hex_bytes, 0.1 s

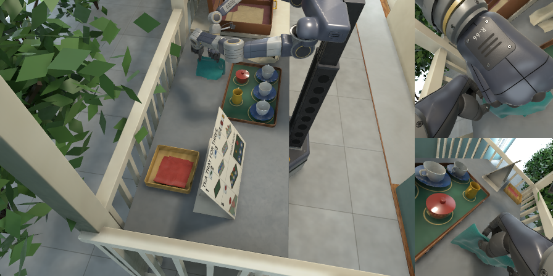R 59 1149 1375, 2 100 2, -1 2 -100, 0, tips 15 40 123, 16 55 125, 7 45 63, -10 43 56, -22 42 51. L -47 1151 1391, -5 99 -10, -1 -10 -99, 0, tips 16 -39 123, 17 -54 124, 7 -45 62, -10 -43 56, -22 -42 51. Base. Camera 1270, 0 82 57, 100 0 0

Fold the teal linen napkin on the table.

80F7AD84C800800800FEE80080080080080080080080080080080080080080080081279F8488187FC7F3FE6800800800800800800800800800800800800800800800800800800
